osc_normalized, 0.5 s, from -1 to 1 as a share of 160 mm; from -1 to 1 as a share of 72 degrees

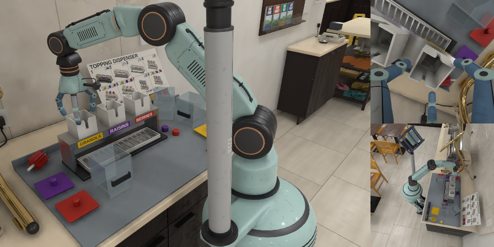R 555 224 216, 1 -2 -100, -3 100 -2, 97, tips 0 -56 147, 49 28 147, -49 28 147. Base. Camera -364 634 698, 61 -63 -49, -72 -70 1

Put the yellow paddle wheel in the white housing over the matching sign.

[-0.006, -0.018, 0.091, 0.000, 0.000, 0.000, -0.20, 0.000, 0.059, 0.001, -0.052, -0.030, 0.000, 0.054, -0.029, 0.000, 0.000, 0.000, 0.000]
